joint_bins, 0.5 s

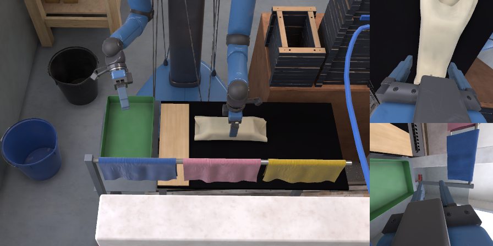R joints 16 -21 136 33 -59 -123, 473 -223 234, 88 23 -42, 41 11 91, 40. L joints -5 3 108 -1 -110 -85, 443 187 70, 0 1 -100, -100 0 0, 94. Torso joints 555. Base. Camera 1361 -18 1542, -53 1 -85, 0 100 1

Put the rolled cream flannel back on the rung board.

128 128 128 128 128 128 108 128 126 123 128 134 128 254 128 128 128 128
